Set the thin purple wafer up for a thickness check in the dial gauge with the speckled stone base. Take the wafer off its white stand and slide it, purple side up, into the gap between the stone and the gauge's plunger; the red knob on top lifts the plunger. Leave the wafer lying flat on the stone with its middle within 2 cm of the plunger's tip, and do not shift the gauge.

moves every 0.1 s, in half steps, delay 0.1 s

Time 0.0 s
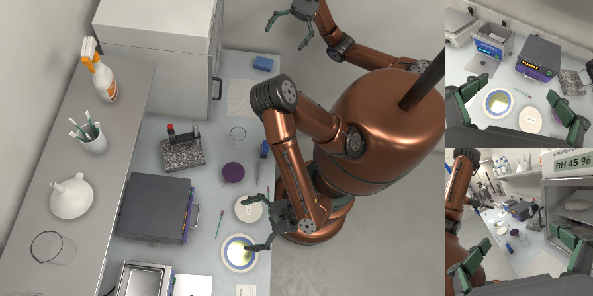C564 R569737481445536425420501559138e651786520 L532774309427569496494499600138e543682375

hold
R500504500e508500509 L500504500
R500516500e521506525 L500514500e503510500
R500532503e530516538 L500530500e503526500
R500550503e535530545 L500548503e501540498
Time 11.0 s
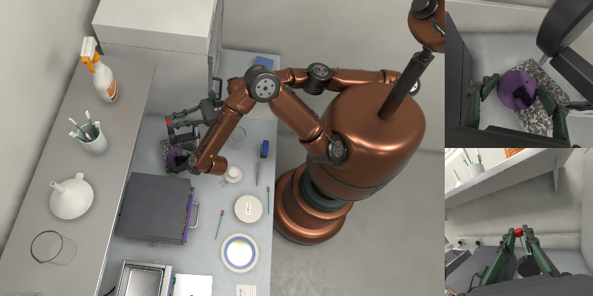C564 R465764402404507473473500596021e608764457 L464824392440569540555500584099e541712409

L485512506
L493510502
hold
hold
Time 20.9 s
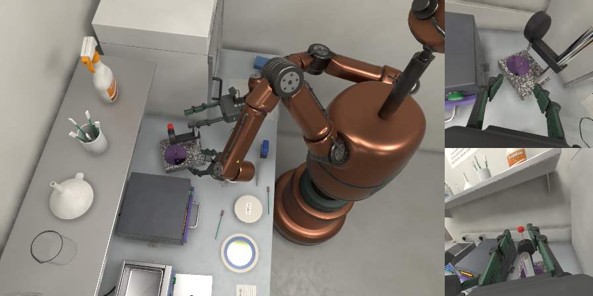C564 R483765407404507473473500596045e612766484 L490809382441569542554495584079e554697405

done
